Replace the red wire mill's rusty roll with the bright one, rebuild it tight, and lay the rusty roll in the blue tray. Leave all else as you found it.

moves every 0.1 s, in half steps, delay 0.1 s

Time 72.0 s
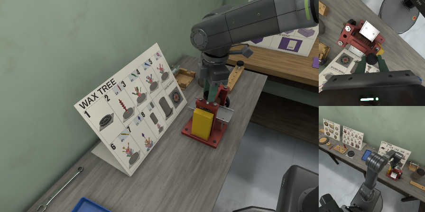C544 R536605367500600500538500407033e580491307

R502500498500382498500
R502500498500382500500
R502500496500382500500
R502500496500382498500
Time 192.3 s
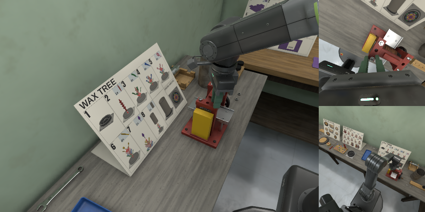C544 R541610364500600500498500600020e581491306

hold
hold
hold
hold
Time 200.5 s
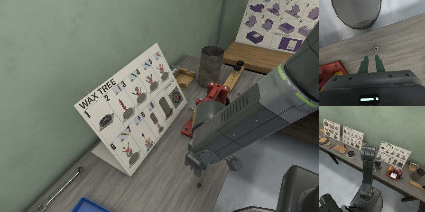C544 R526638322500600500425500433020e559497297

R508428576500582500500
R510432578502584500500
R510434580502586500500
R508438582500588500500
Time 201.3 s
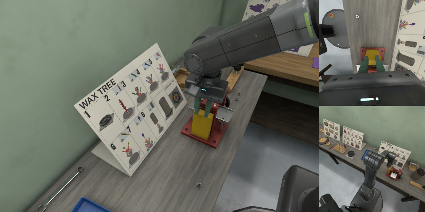C544 R529609359500600499420500560020e577492306

R507482560500566500500
R506504538500544500500
R503522520502522500500
R502528506502508500500
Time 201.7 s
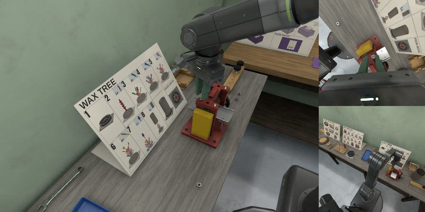C544 R530607371500600499452500588020e575494311

R502524500
R500514498
hold
hold
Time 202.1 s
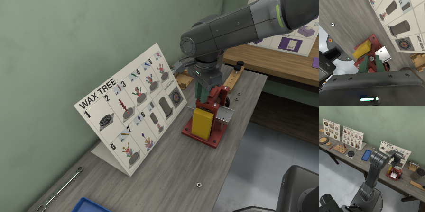C544 R530611371500600500453500588020e573495312

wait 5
R502498498500500500486
hold
hold
hold
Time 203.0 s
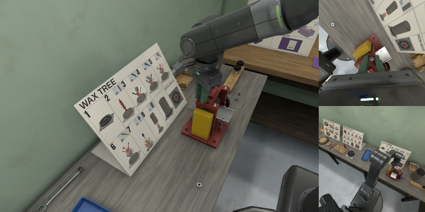C544 R530611371500600500453500588012e573495312

hold
hold
R500500498500474500500
R500500498500428500500
R500500498500394500500
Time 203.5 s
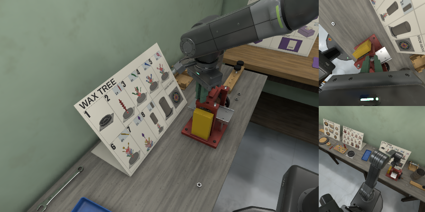C544 R530611371500600500441500581012e573495312

R500500498500384500500
R502500498500384500500
R502500498500384500500
R502500498500382500500
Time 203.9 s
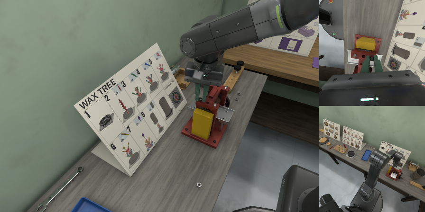C544 R530611371500600500400500509012e573495312

R502500498500382500500
R502500498500382500500
R502500498500384500500
R502500498500384500500
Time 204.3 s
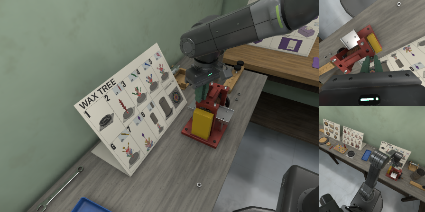C544 R530611371500600500422500437012e573495312

R502500498500382500500
R502500498500382500500
R502500498500382500500
R502500498500384500500
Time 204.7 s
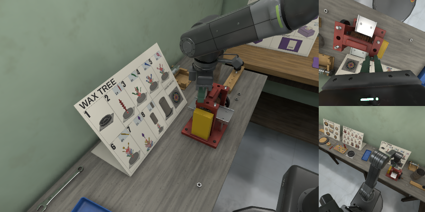C544 R530611371500600500508500400012e573495312

R502500498502384500500
R502500500502382500500
R502500500500382500500
R502500500500384500500
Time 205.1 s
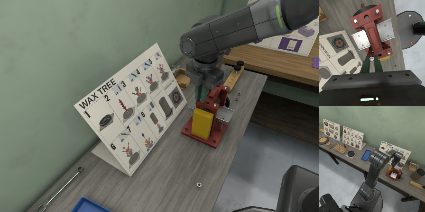C544 R530611371500600500581500442012e573495312

R502500500500384500500
R502500500500382500500
R502498500500382500500
R502500500500408500500
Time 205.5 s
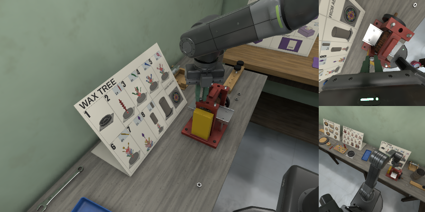C544 R530611371500600500597500525012e573495312

R502500500500454500500
hold
hold
R500500500500502500510
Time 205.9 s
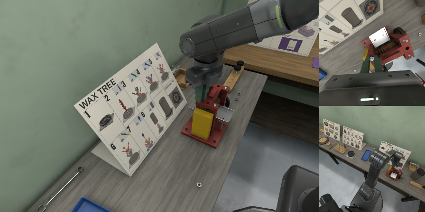C544 R530611371500600500585500553012e573495312

R500500500502500500508
hold
R502500500500500502500
hold
R502498498
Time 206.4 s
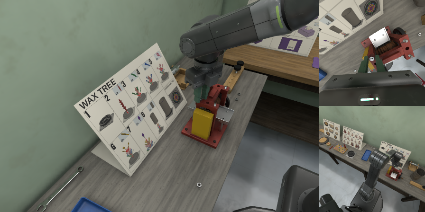C544 R531611371500600500585500553020e573495312

R500498498500508500500
R500498498500550500500
R500498498500592500500
R502498498500612500500
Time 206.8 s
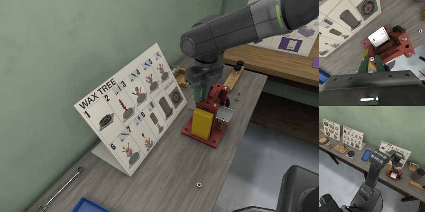C544 R530611371500600500595500531020e573494312

R502500498500618500500
R502500500500618500500
R502498500500618498500
R500498498500618498500
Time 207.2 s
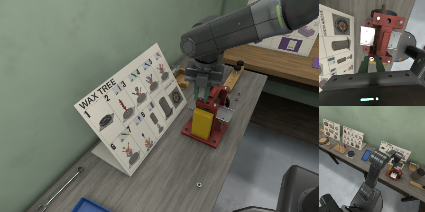C544 R531611371500600500585500448020e573495312

R500500498500618500500
R502500498500618500500
R502498498500618500500
R502498498500618500500
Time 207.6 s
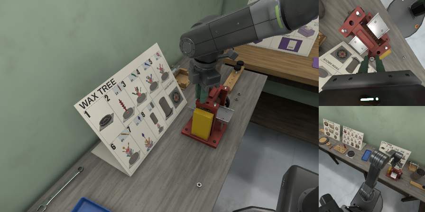C544 R530611371500600500514500401020e573495312

R502498498500616500500
R502500500500616500500
R500500500500618500500
R500498498500618500500
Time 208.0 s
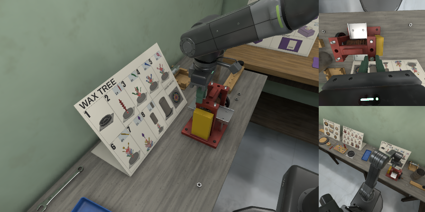C544 R531611371500600500434500425020e573495312

R502498498500618500500
R502498498500618500500
R502500498500618500500
R500500498500618500500
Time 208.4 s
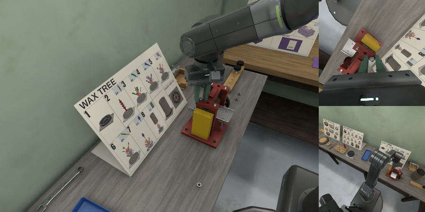C544 R530611371500600500400500503020e573495312

R500498498500618500500
R502498498500616500500
R502498500500616500500
R502500500500618500500
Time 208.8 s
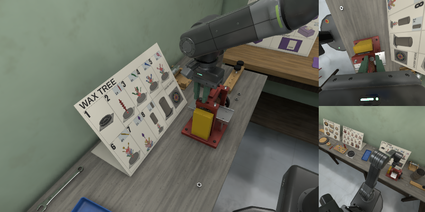C544 R530611371500600500438500578020e573495312

R500500498502610500500
R500498498502570500500
hold
R502498500500504500500
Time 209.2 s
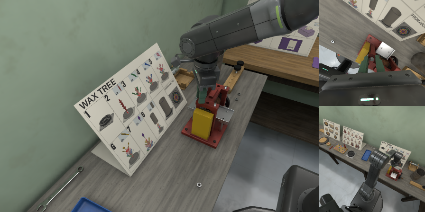C544 R530611371500600500495500600020e573495312

hold
R502500498500500500486
hold
hold
hold
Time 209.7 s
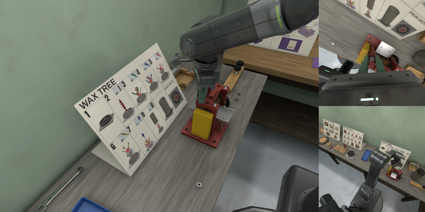C544 R530611371500600500497500600020e573495312

hold
hold
R502498498500492500500
R502498498500452500500
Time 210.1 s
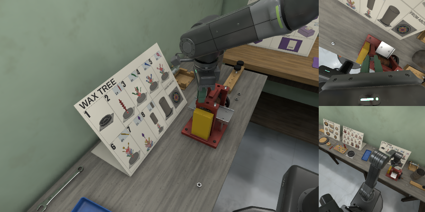C544 R530611371500600500496500600012e573495312

R502498498500408500500
R502498498500386500500
R502498498500382500500
R502498498500382500500
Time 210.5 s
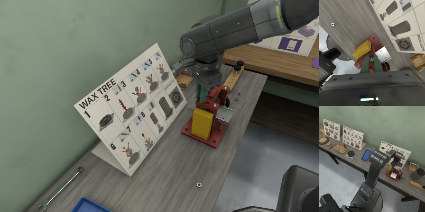C544 R530611371500600500435500576012e573494312

R502498498500382500500
R502498498500382500500
R502498498500384500500
R502498498500384500500
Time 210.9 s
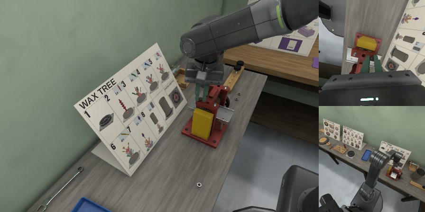C544 R530611371500600500400500510012e573494312

R502498498500382500500
R502498498500382500500
R502498498500382498500
R502498498500382498500
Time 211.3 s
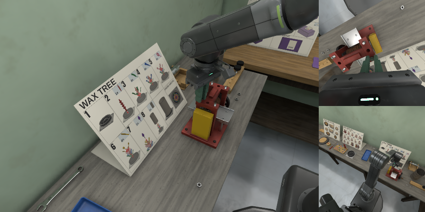C544 R530611371500600500436500423012e573494312

R502498498500382500500
R502498498500382500500
R502498498500382500500
R502498498500382500500
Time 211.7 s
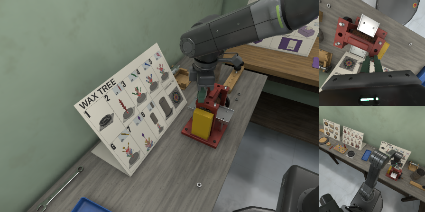C544 R530611371500600500519500402012e573494312

R502498498500384500500
R502498498500384500500
R502498498500382500500
R502498498500382500500
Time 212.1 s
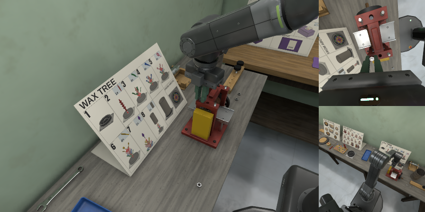C544 R530611371500600500587500451012e573494312

R502498498500382500500
R502498498500382500500
R502498498500390500500
R502498498500432500500
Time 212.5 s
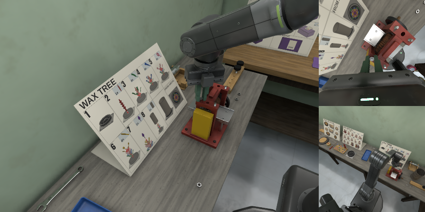C544 R530611371500600500597500525012e573494312

R502498498500474500500
hold
hold
R502498498500502500510
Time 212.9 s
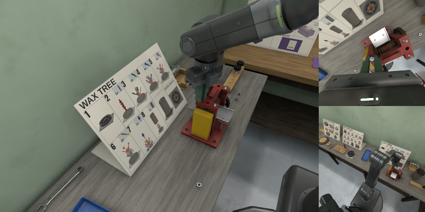C544 R530611371500600500585500553012e573494312

R502498498500502500508
R502498498500500500500
hold
hold
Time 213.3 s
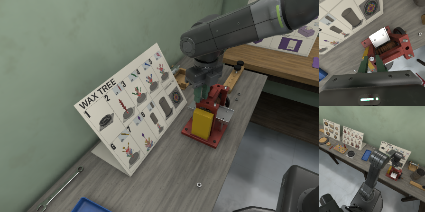C544 R531611371500600500585500553020e573494312

hold
R500500500500508500500
R500500500500548500500
R502498498500592500500
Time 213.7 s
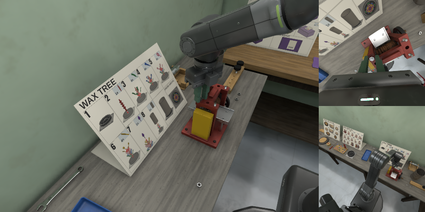C544 R530611371500600500592500540020e573495312

R502498498502614500500
R502498498502618500500
R500500498500618500500
R500498500500618500500
